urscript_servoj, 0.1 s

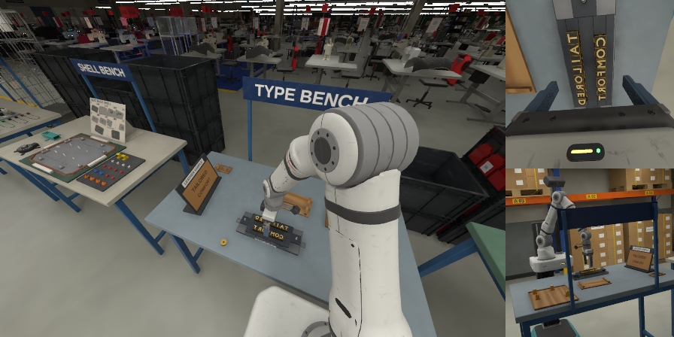R joints -39 26 125 -1 28 128, 390 264 96, 1 0 -100, -100 -2 -1, 110. Torso joints 594. Base. Head 23 42. Camera 1 183 753, 68 29 -67, 39 -92 0
servoj([-0.6775, 0.4579, 2.1862, -0.0106, 0.4901, 2.2393])
rq_move(1)
set_torso([0.594])
set_base([0.000, 0.000, 0.0000])
set_head([0.3997, 0.7330])

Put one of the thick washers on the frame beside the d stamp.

servoj([-0.6791, 0.4560, 2.1889, -0.0119, 0.4887, 2.2419])
set_base([-0.002, 0.000, 0.0051])
